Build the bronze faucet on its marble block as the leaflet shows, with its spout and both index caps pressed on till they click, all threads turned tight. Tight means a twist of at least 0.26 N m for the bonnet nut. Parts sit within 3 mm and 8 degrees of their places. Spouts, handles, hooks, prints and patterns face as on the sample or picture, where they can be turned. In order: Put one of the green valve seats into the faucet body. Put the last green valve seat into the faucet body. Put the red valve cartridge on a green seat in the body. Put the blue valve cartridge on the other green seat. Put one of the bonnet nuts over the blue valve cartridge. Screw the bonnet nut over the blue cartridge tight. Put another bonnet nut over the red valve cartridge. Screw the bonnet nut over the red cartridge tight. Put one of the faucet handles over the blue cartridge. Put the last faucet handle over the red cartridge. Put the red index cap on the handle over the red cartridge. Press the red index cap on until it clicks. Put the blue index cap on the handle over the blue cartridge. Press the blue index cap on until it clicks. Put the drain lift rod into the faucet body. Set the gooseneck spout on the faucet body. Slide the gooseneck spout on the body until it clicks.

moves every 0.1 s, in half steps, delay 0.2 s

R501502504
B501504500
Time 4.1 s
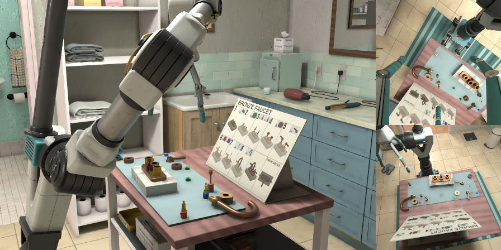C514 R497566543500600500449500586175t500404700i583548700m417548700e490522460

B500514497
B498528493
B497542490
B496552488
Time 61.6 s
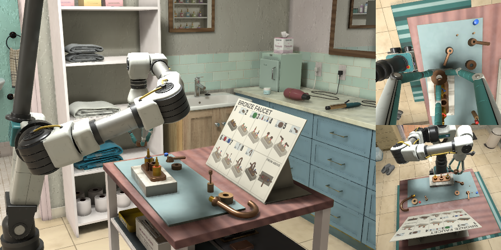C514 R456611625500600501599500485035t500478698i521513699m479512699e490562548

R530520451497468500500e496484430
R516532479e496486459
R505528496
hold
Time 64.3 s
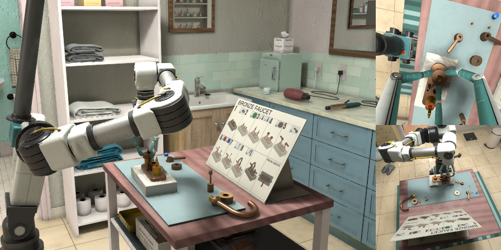C514 R463620612500600504599500511035t500478698i522513699m480513699e491564528

R501512504
R501512504
hold
hold
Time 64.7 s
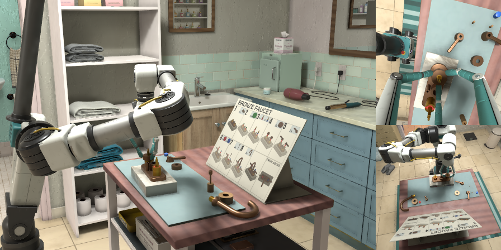C514 R463621612500600504599500511035t500478698i521514699m479513699e491564527

R501504504496512501500
R502504506493528501500m538484484
R501504507493562501500e488466502
R501504507496596501500
R502504506497620500500
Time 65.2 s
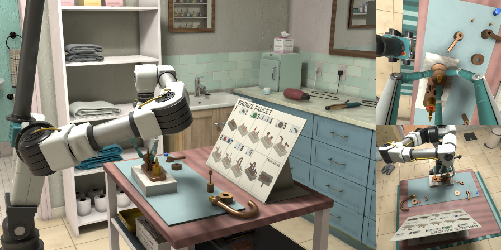C514 R463621612500600502600500505035t500478698i522514699m479513699e491564528

R502504506498630501500e484460485
R502506506498632501500
R502504506500634500500
R502504506500634500500e482458481
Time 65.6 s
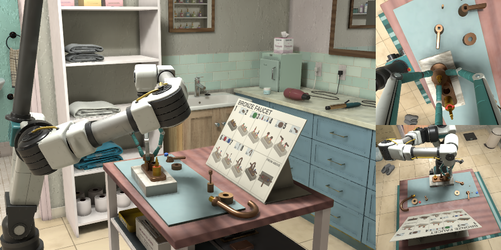C514 R463621612500600500585500447035t500479698i522513699m480513699e490559529

R504506505500634500500
R504504505500634500500t500521494i462484484e477454483
R504506505500634500500
R504506505500632500500e475452482
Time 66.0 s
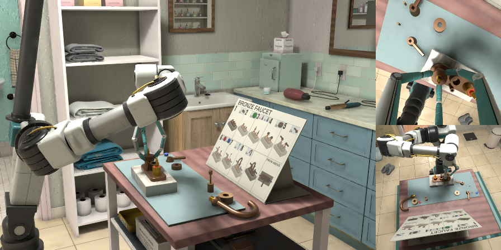C514 R463621613500600500523500403035t500479698i522513699m480514699e487554528

R505506503500632500500
R504506502501632502500
R504506502501634502500e470452481
R504506502500634500500
